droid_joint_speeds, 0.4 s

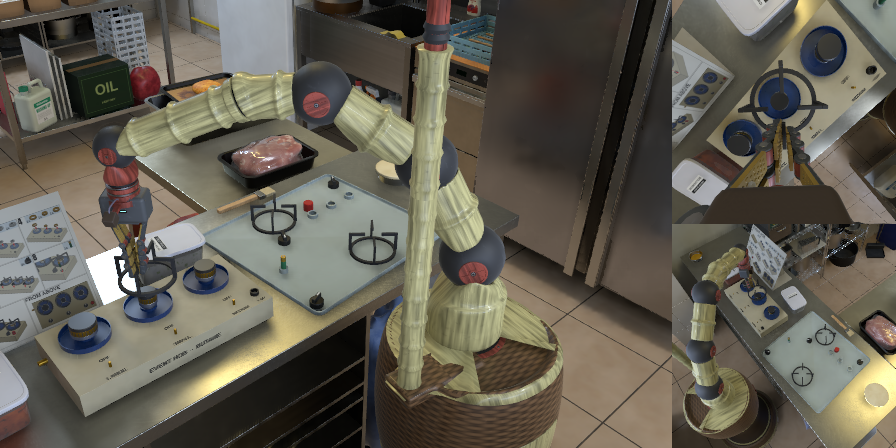R joints -50 27 20 67 0 67 86, 477 534 1098, 0 -1 -100, -59 -81 1, 5. Torso joints 254. Camera -733 832 1960, 70 -46 -54, -55 -84 1

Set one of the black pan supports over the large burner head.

[-0.25, 0.72, -0.33, -0.78, 0.00, 0.38, 0.27, 1.00, 0.000]
